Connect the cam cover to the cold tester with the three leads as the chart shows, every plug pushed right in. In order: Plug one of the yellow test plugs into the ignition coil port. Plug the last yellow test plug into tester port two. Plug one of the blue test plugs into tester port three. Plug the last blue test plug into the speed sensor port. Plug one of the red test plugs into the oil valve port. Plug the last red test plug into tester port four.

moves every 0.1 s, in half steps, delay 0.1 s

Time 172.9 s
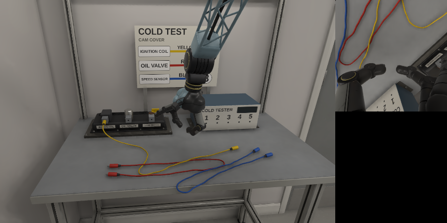C523 R524603442491599514432484572024t500475658i530625657m500522660r470623659e551450356

R629522504490538486500r500503497
R631526506490536488500
R630530510490534490500
R626536511491530490500
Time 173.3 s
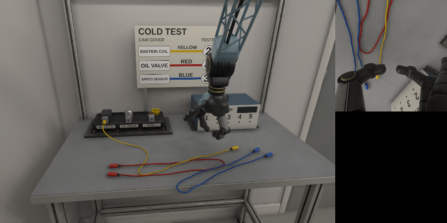C523 R550608442501600508452493587024t500475658i530625657m500522660r470622659e553453360

R609544513493522493500
R587546513495514495500
R551542509496508497500
R524532504
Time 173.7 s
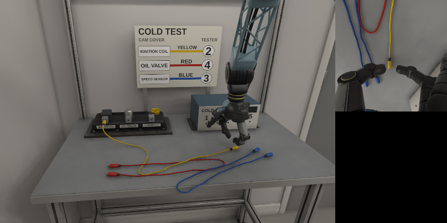C523 R569617445505600503463499593024t500475658i530625657m500522660r470622659e558459368

R504518501
R502506500502500498500
R500500500
hold
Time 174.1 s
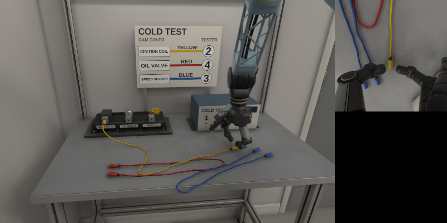C523 R569620445506600504463498593024t500475658i530625657m500522660r470622659e557460369

hold
hold
R498504498500496500500
R497508495500490500500
R497512495500482500500
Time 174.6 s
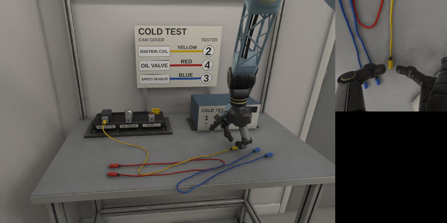C523 R569620444506600504461498592024t500475658i530625657m500522660r470622659e558460369

R499514496500476500500
R499522496500478500500
R496528497500484500500
R498528498500492500500
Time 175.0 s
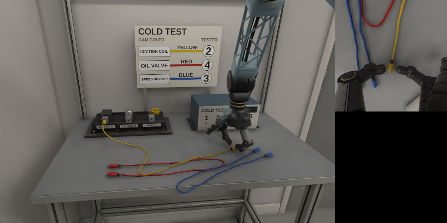C523 R569624443505600505448499586024t500475658i530625657m500522660r470622659e560462372

R500520500
R500510500
R500506500
Rt500500501
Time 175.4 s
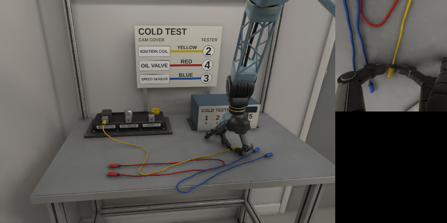C523 R568627443505600505446499584023t500476657i530625657m500522659r470622659e560463373

R500506500
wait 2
R500504500t500503501m500497501r500502498
Rt500504501m500496501
hold
Rt500503501m500496501
Rt500503501m500496501
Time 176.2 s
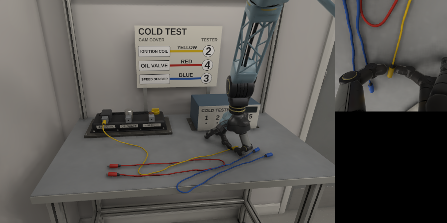C523 R568627443505600505446499584016t500479657i530625657m500518660r470621660e560463373

Rm500495501
R500504500t500503500m500495500
Rt500500501m500500501
R500500500t500505497i500497503m500490494r500501499
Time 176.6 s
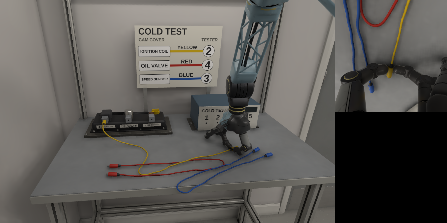C523 R568627443505600505446499584010t500481658i530625657m500514660r470621660e560463373

R500496500t500512493i500494505m500480487r500498502
R500488500t500517489i500493506m500472480r500494505
R500478500i500492506m500476484r500492506
R500470500t500517490i500492506m500475484r500492506
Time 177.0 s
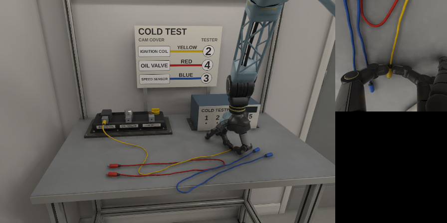C523 R568625443505600505446499584005t500483656i530619661m500511658r470618663e560462372

R500468500t500518490i500492506m500474483r500493505e495482483
R500474500i500492505r500493505
R498480500i500492505m500473482r500494504
R500490500i500492505
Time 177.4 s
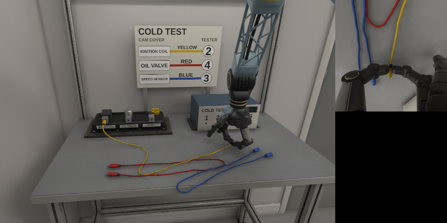C523 R568620443505600505446498584004t500484657i530610668m500511659r470609670e560458369

Ri500492505m500473481r500499500
Ri500492505r500499500
R500500500i500492504r500498501
R500498500500498500500r500495503
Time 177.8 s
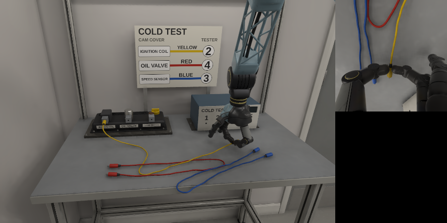C523 R568619443505600505446498584004t500484657i530600674m500511659r470605671e560458369

R500488500502496500500
R499478504502490500500i500497501r500496502
R498470514506476503500
R494468525508462503500
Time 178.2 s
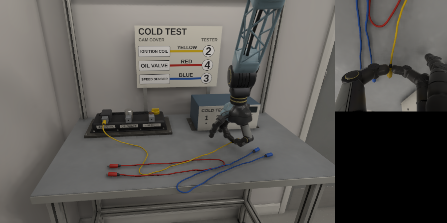C523 R568616444505600507442497581004t500484657i530595676m500511659r470600674e562456367

R492472533509450506500r500498501
R489480539511442508500
R491486543510440510500
R493492543510440512500
